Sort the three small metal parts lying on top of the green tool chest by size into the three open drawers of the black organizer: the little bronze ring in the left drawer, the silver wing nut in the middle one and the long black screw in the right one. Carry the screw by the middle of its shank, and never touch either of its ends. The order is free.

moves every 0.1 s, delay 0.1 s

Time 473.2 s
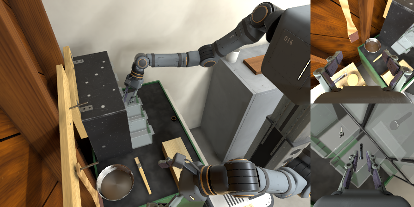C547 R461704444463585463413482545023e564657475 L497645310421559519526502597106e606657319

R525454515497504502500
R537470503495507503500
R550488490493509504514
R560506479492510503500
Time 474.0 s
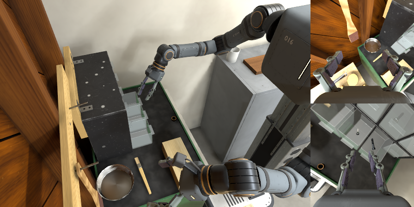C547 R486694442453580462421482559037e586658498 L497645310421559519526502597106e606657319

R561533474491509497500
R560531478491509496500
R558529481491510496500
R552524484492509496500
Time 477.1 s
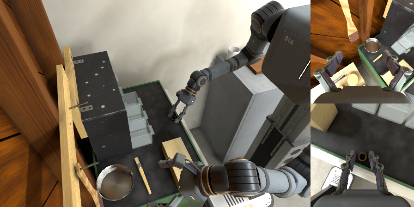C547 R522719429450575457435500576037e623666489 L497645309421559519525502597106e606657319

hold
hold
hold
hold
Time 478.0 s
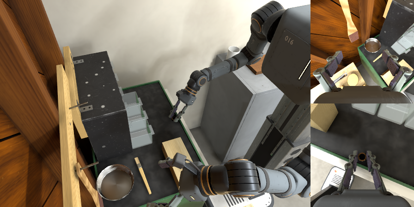C547 R522718429450575457435500576024e623666489 L497645309421559519525502597106e606657319

R470477480507493505500
R456478472509491505500
R451474468509491505500
R453464467510491505500
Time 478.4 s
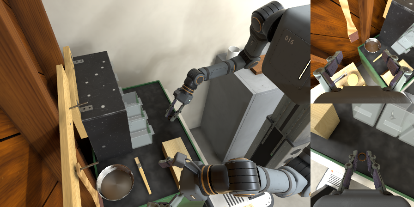C547 R515712424450576459431493572024e617670482 L497645310421559519525502597106e606657319

R459453468511491504500
R465445471512491503500
R466447471513491502500
R462458471513492500500
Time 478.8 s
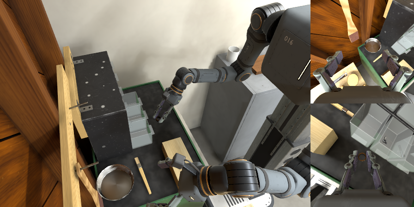C547 R500701414450578463425482563024e603675464 L497645309421559519525502597106e606657319

R459473471512492499500
R460487474511493498500
R467496479509495498500
R476501485507496499500
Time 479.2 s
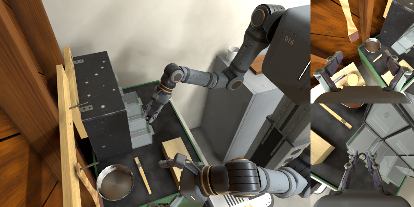C547 R488690405454583469419475553024e587672447 L497645309421559519525502597106e606657319

R486501491
hold
R499500500501500500500
hold
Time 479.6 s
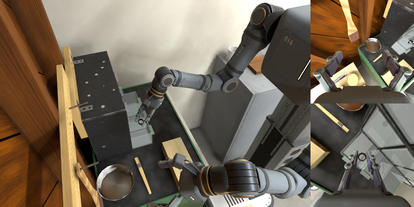C547 R482691401456586473417473549024e580669441 L497645309421559519525502597106e606657319

hold
hold
hold
hold
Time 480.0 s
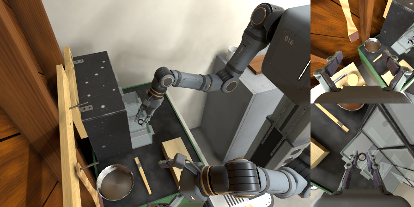C547 R482691401456586473417473549024e580668441 L497645309421559519525502597106e606657319

hold
R501499502
hold
hold
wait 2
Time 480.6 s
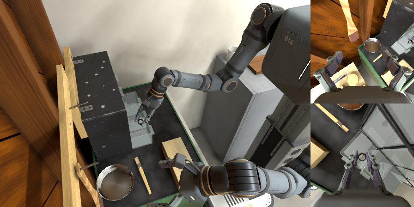C547 R481691401456586473417473549024e580668441 L497645309421559519525502597106e606657319

R498506499
R495515496
R490527493
R486536490
R484541489
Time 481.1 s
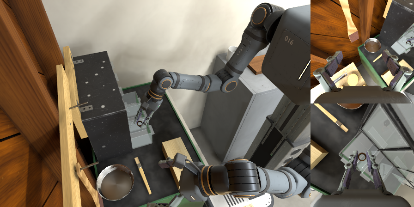C547 R480695400456586473417473549024e579668441 L497645309421559519525502597106e606657319

R484541489
R487536491
R490530492
R493522494
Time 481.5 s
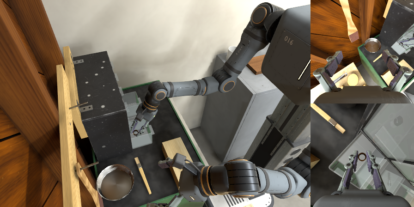C547 R475708396457586473417473549024e576666439 L497645309421559519525502597106e606657319

R495516496500500501510
R497509498500500501507
hold
hold
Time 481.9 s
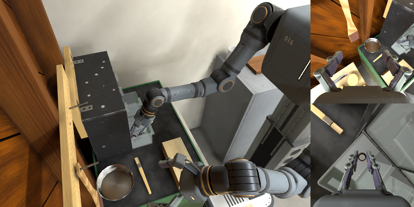C547 R472714395456586473417473549025e574665438 L497645309421559519525502597106e606657319

hold
hold
R502498501
R504492503
